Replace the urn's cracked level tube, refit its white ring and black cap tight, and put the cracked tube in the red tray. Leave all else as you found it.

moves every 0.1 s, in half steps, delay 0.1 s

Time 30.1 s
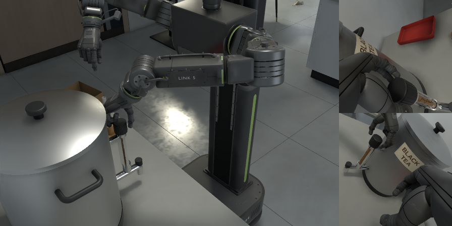C536 R433636505500600499488499401022t513515605i513563605m505537562r492534556l482533550e420603601 L456654448502600498594497466047t512491604i520431605m505431605r492466554l482467549e551607440

L501498506505620504500t500495500i500505500m500505500r500500501
L501498506503588502500t500495500i500505500
L502498504502536501500t500495500i500505500m500505500
L503498502500484500500t500496500i500505500m500505500e511494498
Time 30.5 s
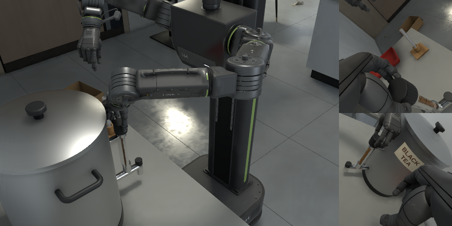C536 R433636505500600499488499401022t513515605i513563605m505537562r492534556l482533550e420603601 L456654449501600500555500416038t512486604i520435605m505435605r492466555l482467550e540615441

L503498500499430502500t500496500i500505500
L504498501499392502500t500501500i500501500m500505500e576456492
L503498502499368502500t501498500i499502500m500501500
L503498502500358503500t502492499i499505499m500504499r500500498l500500499
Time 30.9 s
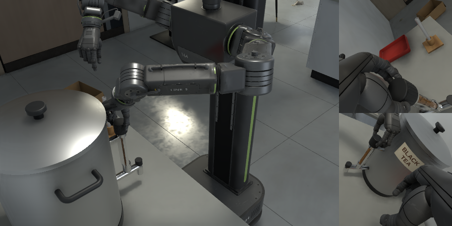C536 R433636505500600499488499401022t513515605i513563605m505537562r492534556l482533550e420603601 L456654449501600499577498436034t512485604i521438606m505438605r492466555l482467550e545612440

L503498502502356504500t502486497i499508498m500506498l501500498e528396536
L503498502501356506500t502485497i499508498m500508497r500500497e500408540
L503496502499358504500t502485497i499509498m500509498l501500498e470434537
L502496501498356503500r500500498l500500498
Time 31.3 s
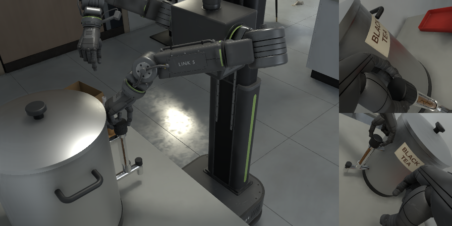C536 R433636505500600500488500401022t513515605i513563605m505537562r492534556l482533550e420603601 L456654449502600500597498523032t511482604i520438605m505438605r492466553l483467548e552597444

L500496500496354505500t503487497i499510498r500500498
L502496501495354504500r500500498l500500498e399450565
L502496501496354502500e387448585
L502496501496358502500t502486497r500500498l500499498e382450601
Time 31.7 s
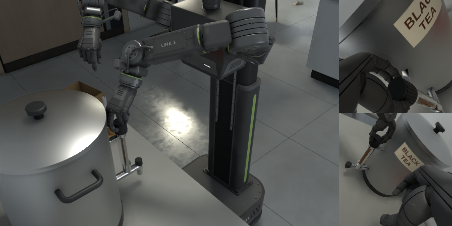C536 R433636505500600500488500401022t513515605i513563605m505537562r492534556l482533550e420603601 L456654449501600502549498587031t512483604i521439605m506439605r492466551l482467546e541589451

L502496501494380501500
L502496501496412499500t502489498i499506499m499506498l500500499e424486565
L502496501497464500500t501496500i500502500m500502500r500500501l500501500
L503496502499516502500t501501500i500499500m500499500l500501501
